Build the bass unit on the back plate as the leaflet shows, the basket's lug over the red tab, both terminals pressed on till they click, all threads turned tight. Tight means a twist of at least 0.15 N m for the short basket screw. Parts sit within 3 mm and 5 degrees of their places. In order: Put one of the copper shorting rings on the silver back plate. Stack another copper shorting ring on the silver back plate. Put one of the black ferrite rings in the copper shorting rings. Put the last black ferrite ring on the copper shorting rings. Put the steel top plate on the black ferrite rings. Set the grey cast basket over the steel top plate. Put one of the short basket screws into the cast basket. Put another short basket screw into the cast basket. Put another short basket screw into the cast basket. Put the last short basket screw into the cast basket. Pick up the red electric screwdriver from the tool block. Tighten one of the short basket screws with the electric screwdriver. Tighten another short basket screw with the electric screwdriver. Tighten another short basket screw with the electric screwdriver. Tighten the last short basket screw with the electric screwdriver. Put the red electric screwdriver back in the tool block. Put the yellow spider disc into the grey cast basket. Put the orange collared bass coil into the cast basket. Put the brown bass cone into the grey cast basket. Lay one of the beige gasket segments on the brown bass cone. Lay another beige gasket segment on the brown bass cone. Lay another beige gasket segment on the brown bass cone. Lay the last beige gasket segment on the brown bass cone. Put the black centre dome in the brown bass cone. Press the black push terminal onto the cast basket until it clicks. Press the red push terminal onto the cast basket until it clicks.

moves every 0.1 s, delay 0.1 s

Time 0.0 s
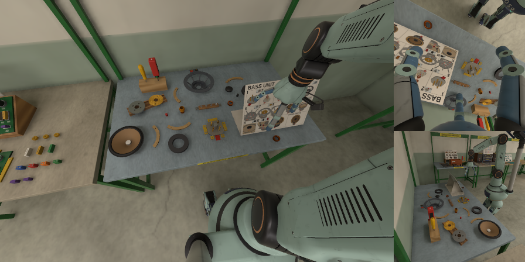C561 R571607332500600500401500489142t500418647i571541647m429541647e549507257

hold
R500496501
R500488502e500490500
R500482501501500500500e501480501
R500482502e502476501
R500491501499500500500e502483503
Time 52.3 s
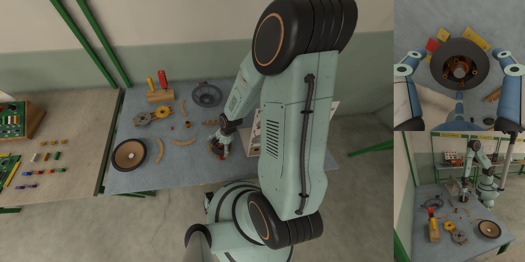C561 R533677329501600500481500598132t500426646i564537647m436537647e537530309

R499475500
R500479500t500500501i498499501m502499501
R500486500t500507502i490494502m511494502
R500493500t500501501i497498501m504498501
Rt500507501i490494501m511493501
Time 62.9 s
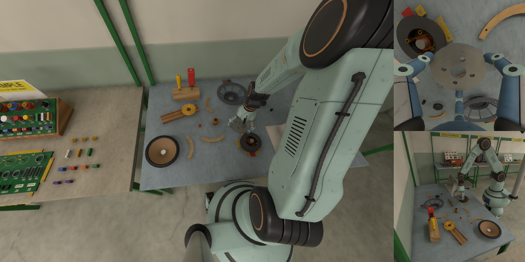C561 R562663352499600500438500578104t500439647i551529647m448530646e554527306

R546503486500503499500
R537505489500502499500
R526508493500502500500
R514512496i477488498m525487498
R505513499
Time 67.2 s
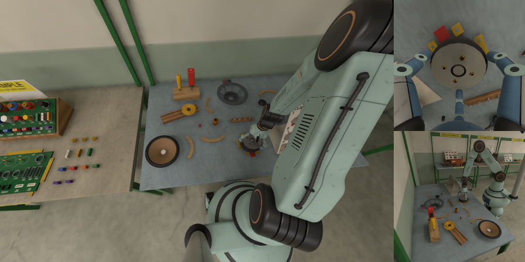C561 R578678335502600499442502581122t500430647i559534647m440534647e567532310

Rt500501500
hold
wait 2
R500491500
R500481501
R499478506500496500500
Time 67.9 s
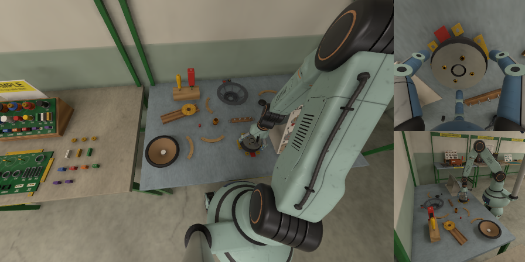C561 R578676335502600499442502581122t500431647i560535647m440534647e566531309

R497481515500491500500
R495484529500484500500
R493486541500478500500
R491489548500474499500
R491492550500472499500
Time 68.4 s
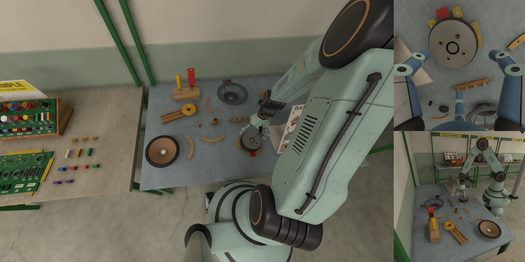C561 R576666346502600499425502566122t500431647i560535647m440534647e562528306

R492494549500471500500
R492495547501471500500
R492496546501471500500
R492497546501470499500
R492498545501471499500
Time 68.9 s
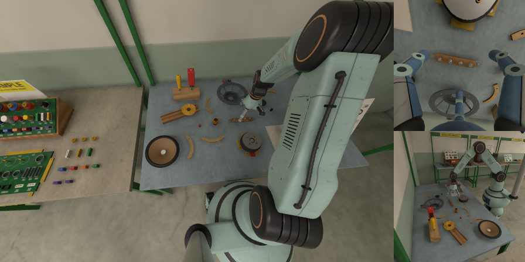C561 R571662373503600500401503516122t500431647i560535647m440534647e559536315

R492499545501471500500
R492500545501471500500
R492500546502471500500
R492501548502470500500
R492503549501471500500
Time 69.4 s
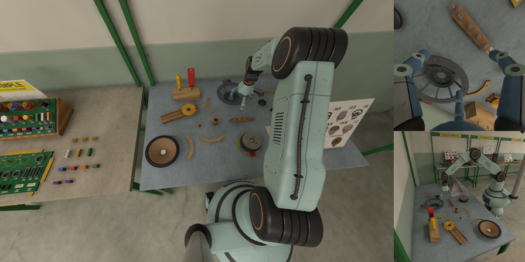C561 R566662401503600504410504456122t500431647i560535647m440534647e556552328

R492505550501472500500
R492507548502475500500
R493510540502480500500
R495513530501485500500
R498515517501491500500
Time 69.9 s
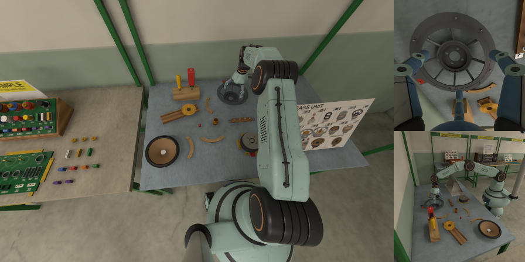C561 R561665425501600505439505421122t500431647i560535647m440534647e555581339

R500515506
R500508502
R500503500501500500500
hold
hold
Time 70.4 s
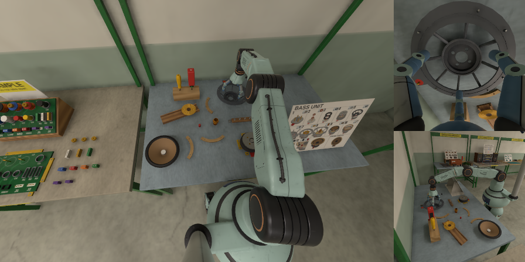C561 R561670428501600506444506417122t500431647i560535647m440534647e555586340

R499507498499499501500
R498516496498498501500
R499523497498498500500
R500524499
R500523500
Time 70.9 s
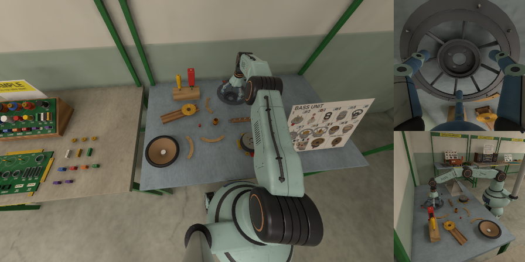C561 R561678426500600504446503416122t500431647i560535647m440534647e555592341

R500518500
R500513500
R500509500
hold
R500502500
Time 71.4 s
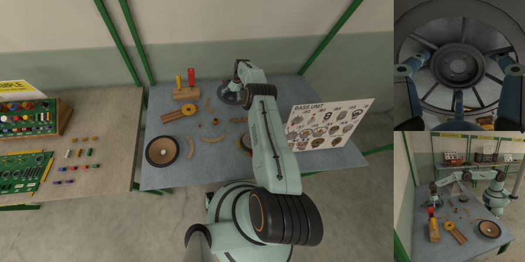C561 R561685426500600504446503416122t500431647i560535647m440534647e555597341

Rt500505500i497498500m504498500
hold
Ri497498500m504498500
Rt500501500i496498500m504498500
Rt500497500i496497500m504497500
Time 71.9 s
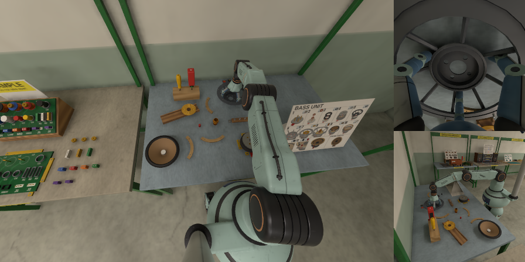C561 R561686426500600504446503416114t500435647i556533647m444532647e555598341

Rm504497500
Ri496497500m504497500
Ri496497500m501500500
Ri496497500m499500500
Ri496497500m499500500
Rt500504500i499499500m502499500
Rt500515500i486492500m516491500
Rt500525499i473484496m529483497
Rt500532498i463478492m538478493
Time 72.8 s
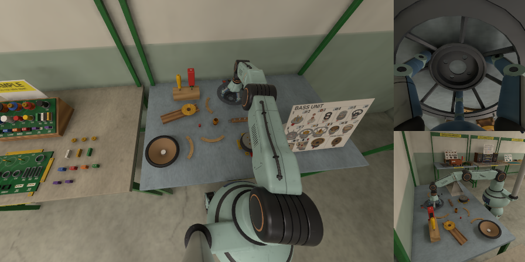C561 R561686426500600504446503416104t500436647i549529647m448530646e555598341

hold
Rt500530498m537477493
hold
Ri465480492
hold
R500499500
R500494500500501500500
R501488497500503500500
R503484487500511500500
R505485476500520500500
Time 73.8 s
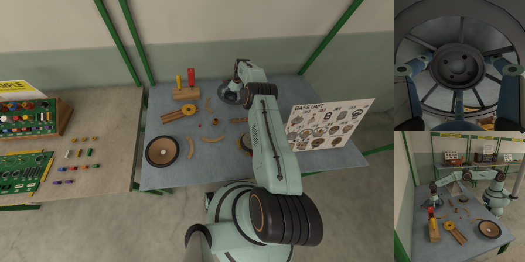C561 R561683425500600504442503418104t500436647i549528647m449530647e556589340

R506484469500526500500
R506484467500530500500
R506485468500531500500
R505486469500531500500
R504486470500531500500
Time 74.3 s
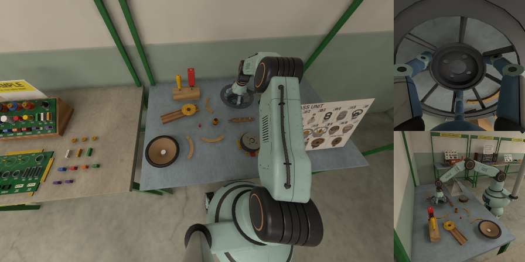C561 R564676410502600504412503453104t500436647i549528647m449530647e556567335

R504487471499531500500
R504488472499531500500
R504489473499531500500
R503490473499532500500
R503490473499531500500
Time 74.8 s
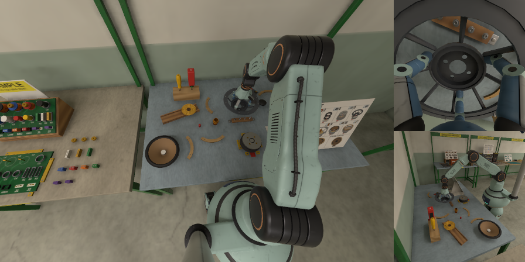C561 R566670393503600502402503517104t500436647i549528647m449530647e557549326

R503490473499531500500
R503491473500531499500
R503492473500531499500
R503492473500531500500i464481492
R504493473499531500500
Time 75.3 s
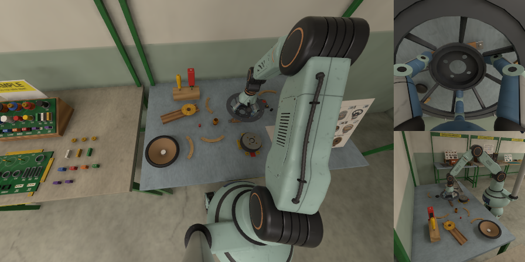C561 R568665378504600500428503570104t500436647i549528647m449530647e558539318

R504494472499532500500
R504495472499531500500
R504496472500531500500
R505497471500531500500
R506498469499531500500
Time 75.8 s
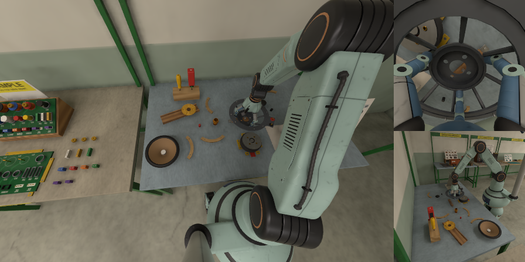C561 R570663362503600498480502598104t500436647i548529647m449530647e559531311

R507500469499531500500
R508501468500531500500
R509503466499531500500
R510505467499530500500
R510507469499527500500
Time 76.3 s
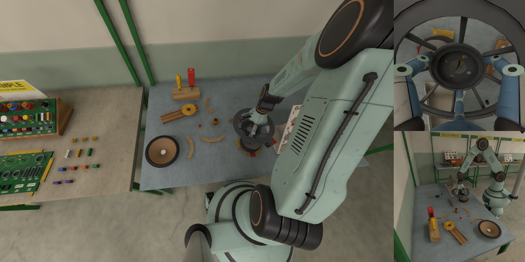C561 R574664347501600497533503594104t500436647i548529647m449530646e562527305

R509507473500523500500
R506509483500514499500
R503510493499505499500
R500507499499501500500
hold
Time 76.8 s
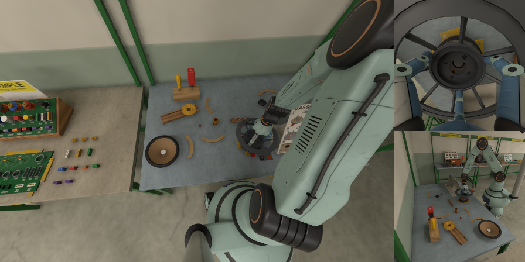C561 R578670335500600496563503577104t500436647i548529647m449530647e566528305

hold
hold
R500500500
R501501500
R501502501
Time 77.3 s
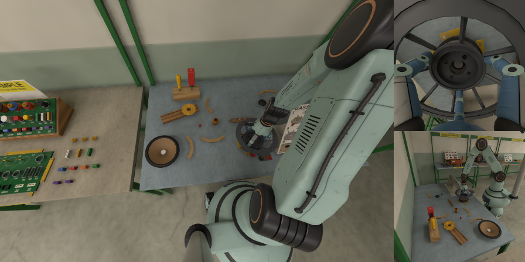C561 R578671335500600496563503577104t500436647i548529647m449530647e566528306

R501503501
R500503500
R500503500
R500503500
R500503500
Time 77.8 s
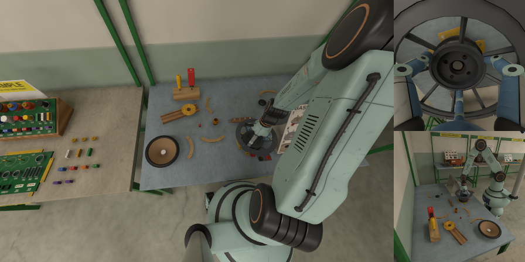C561 R579673336500600496563503577104t500436647i548529647m449530647e567530307

R500502499
R500499500
R500498500
hold
hold
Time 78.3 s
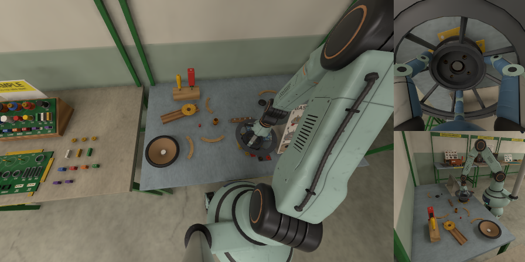C561 R578673336500600496563503577104t500436647i548529647m449530646e566530307

hold
hold
R500492500
R500487500
R500489499
hold
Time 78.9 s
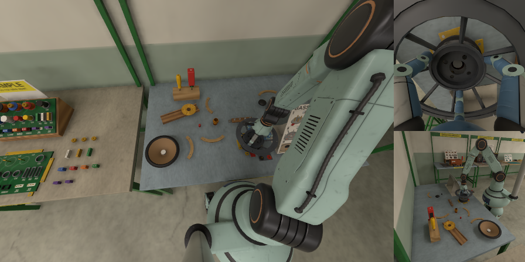C561 R579670336500600496563503577104t500436647i548529647m449530647e566528305

hold
hold
R500500500
R500502500
R499504500
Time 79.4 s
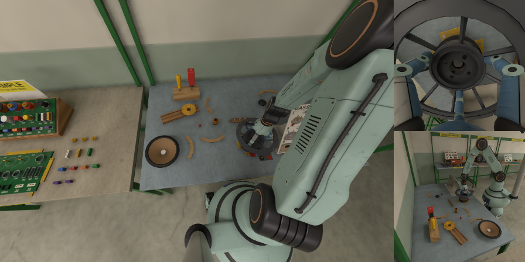C561 R579670335500600496563503577104t500436647i548529647m449530647e566528305

R499504501499501499500
R500504500
R500504500500500500500
R500504500
R500504500
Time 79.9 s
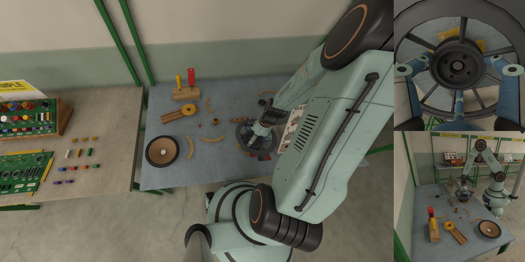C561 R578673336500600496564503577104t500436647i548529647m449530647e566530308

R500503500
R500499500
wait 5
Rt500529499i467480493m535478494
R500500500t500514501i483490499m517489500
Rt500499500i500500501m500500501
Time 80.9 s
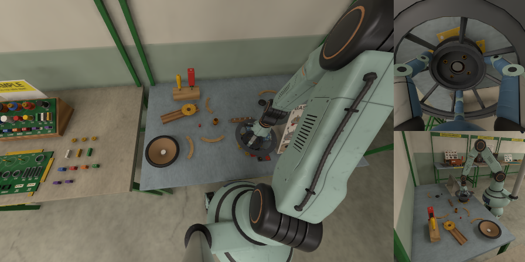C561 R578674336500600496564503577104t500436647i548528647m448530647e566530308

Rt500498500i502501500m498501500
Rt500496500i503502500m497502500
Rt500495500i508505500m494504500
Rt500497500i509505500m494504500
Rt500501500i506503500m497501500
hold
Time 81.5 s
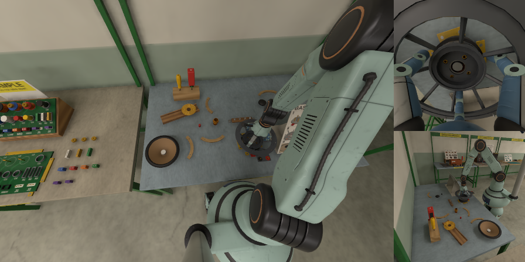C561 R578674336500600496564503577120t500431647i558534647m441534647e566530308

hold
R500490500t500501500
R500478500
R500467499
R500463499
R500469500
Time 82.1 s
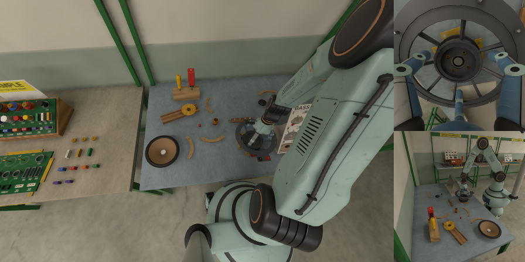C561 R578665335500600496564503577119t500433647i558534647m441533647e564525301

R500479501
R500489501
hold
hold
hold
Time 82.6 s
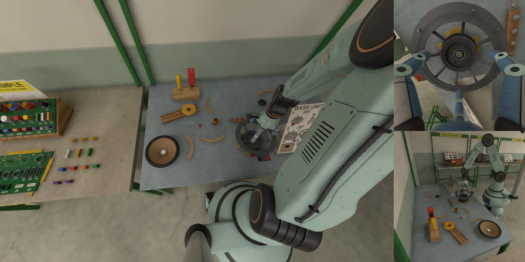C561 R578655336500600496564503577119t500433647i558534647m441533647e562519294

Rt500499500
Rt500496500i504502500m497502500
Rt500491500i508505500m492505500
Rt500488501i511506500m489507500
Rt500493501i509505500m491506500
Rt500494500
Rt500497499i502501500
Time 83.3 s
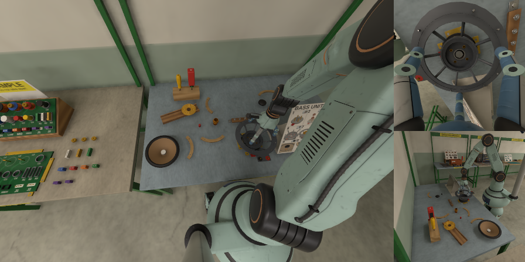C561 R578655336500600496564503577142t500420648i571541647m429541647e562519294

hold
hold
R498499510500501500500t500512500i489494500m510494500
R495498520500502500500
R494497526501503500500t500511500m508495499
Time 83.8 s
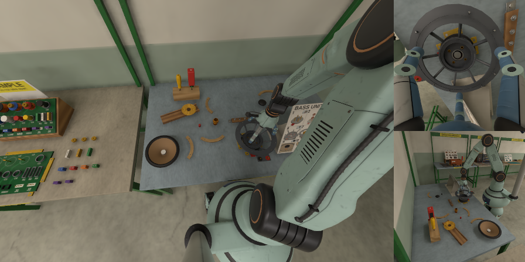C561 R577654340500600496565503576129t500427647i563536648m437537648e561520296

R494496528501503500500t500507499i492495499m508495499
R494496528501503500500t500506499i491495499m509495499
R494497529501504500500t500505500i491494500m510494500
R494498529501504500500t500506500i490494500m510494500
R494498529501504500500t500507500i490494500m511494500
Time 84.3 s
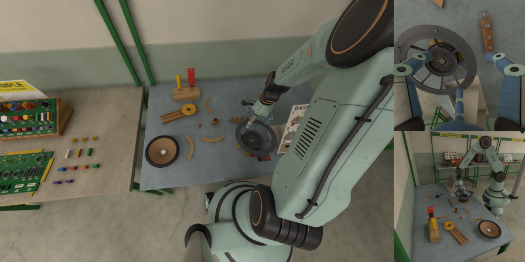C561 R574653355500600497570502571104t500437647i551529647m450529647e560524302

R494500528501504500500t500508500i490494500m510494500
R494502529501504500500t500508500i490494498m510494498
R493505528501504500500t500508500i490494494m510494494
R491509526501504500500t500508500i490494491m510494491
R489514523501504500500t500508500i488493488m511493488
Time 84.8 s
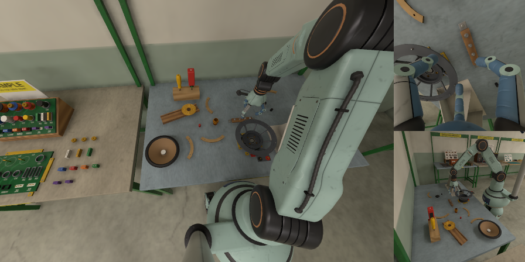C561 R570655371500600498575501566070t500449646i534520641m466520641e559531311

R489518519501504500500t500512494i490494491m510494491
R489522513502504500500t500512491i491495495m510495495
R488525509502503500500t500512488i492495498m509495498
R488526505501503500500t500512491i495497500m505497500
R488527502501503500500t500509495i495497500m504497500
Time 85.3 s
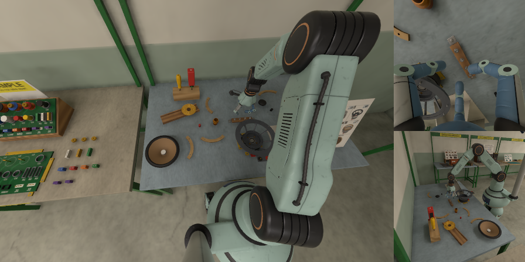C561 R563667378500600499580501560037t500468635i521512633m480512633e556540320

R491527500501502500500t500507498m503498500
R494527499t500505500
R497523500500501500500t500505500
R499518500t500505500i499500500
R500510500t500503499i498499499m502499499
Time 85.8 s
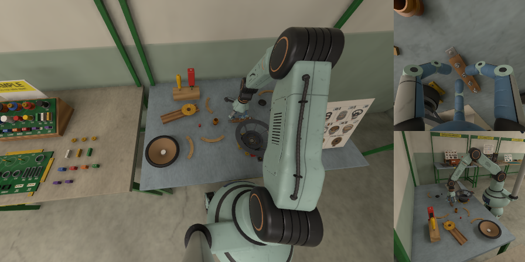C561 R560680378500600499581500558026t500477633i518510633m483510633e555548325

Rt500504498i495497497m505497497
Rt500501499i498499499m502499499
Rt500501501i501501501m499501501
Rt500500501m497502502
hold
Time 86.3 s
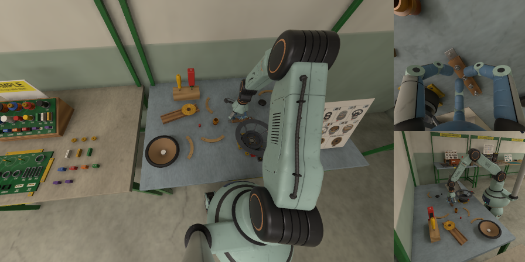C561 R560681378500600500581500558022t500480632i516509632m485509632e555549326

R500502499
R500508498
R500514497
R499514497
R499510499501500500500
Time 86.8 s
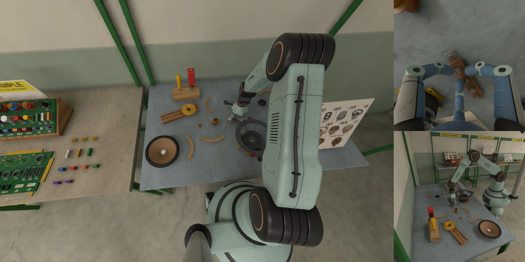C561 R560686376500600499581500558024t500480633i517510633m483510633e555552327

R500506500
hold
hold
Rt500505500i496497500m504497500
hold
Rt500505500i495497500m504497500
